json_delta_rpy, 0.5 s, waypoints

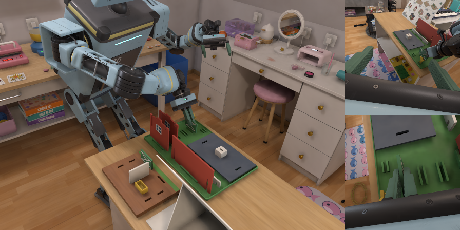R 515 21 810, 62 -18 -76, -28 -96 0, 8. L 443 320 1022, 65 -69 -31, -75 -66 -9, 110. Base. Camera 1041 -848 1551, -48 66 -57, 79 61 4

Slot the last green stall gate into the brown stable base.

{"right": {"position": {"x": 3.8, "y": -2.2, "z": 11.4}, "grip": 0.00}, "left": {"position": {"x": 0.2, "y": 0.1, "z": -0.2}}}
